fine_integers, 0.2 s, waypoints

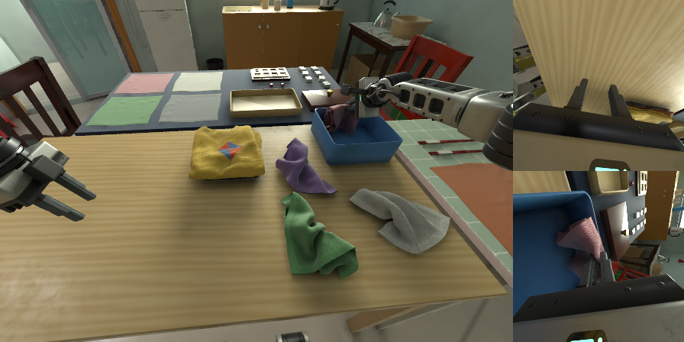R 737 -394 883, 77 -2 -64, 64 -1 77, 8. L 393 316 891, -1 -34 -94, 100 -2 0, 39. Base. Head -6 46. Camera 120 -8 1233, 69 -7 -72, -10 -99 0
73733,-39440,88317,17137,16800,7865,811,39272,31622,89089,20506,20207,-3613,3876,0,0,0,-1013,7983

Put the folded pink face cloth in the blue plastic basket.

73240,-39490,87633,17264,16913,7754,448,39266,31627,89091,20506,20206,-3613,3876,-11,-1,-2,-1020,7982
